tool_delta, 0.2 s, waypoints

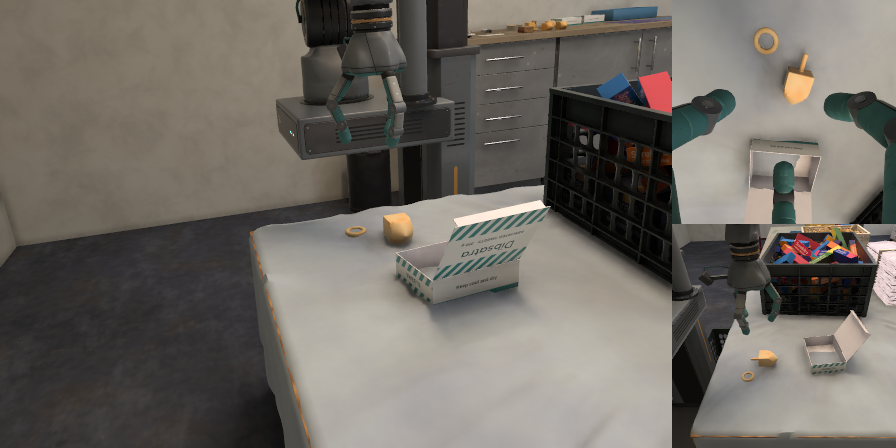R 50 179 859, 0 100 0, 100 0 -4, 70, tips 0 -47 147, 36 20 147, -36 20 147. Camera 356, -3 35 94, 100 7 0

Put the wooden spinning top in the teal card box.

R499516528500500457489t500503500i494497499m506497499
